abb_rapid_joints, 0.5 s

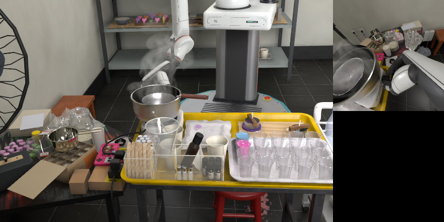R joints 25 59 122 13 -54 90, 593 -192 51, 66 34 -67, 20 -94 -28, 8, tips 23 45 176, 23 85 177, 9 63 90, -14 59 80, -31 59 72. Torso joints 418. Base. Camera 1780 273 661, -84 -31 -44, -32 95 -5
MoveAbsJ [25.4,59.2,121.9,13.5,-54.4,89.9], vmax, fine, tool0;
g_MoveTo 7.6;
Set_thumb [22.5,44.9,176.4];
Set_index [23.1,85.1,177.3];
Set_middle [9.3,62.5,90.0];
Set_ring [-14.4,58.8,80.0];
Set_little [-31.0,59.1,72.4];
Set_torso [418.5];
Set_base [0.0,0.0,0.0];

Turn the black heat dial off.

MoveAbsJ [16.6,65.7,122.2,39.5,-77.6,82.6], vmax, fine, tool0;
g_MoveTo 0.0;
Set_thumb [23.3,67.5,169.3];
Set_index [25.6,67.1,171.2];
Set_middle [9.3,63.9,88.8];
Set_ring [-14.5,59.9,79.8];
Set_little [-30.4,59.1,72.0];
Set_base [0.0,-0.1,0.0];
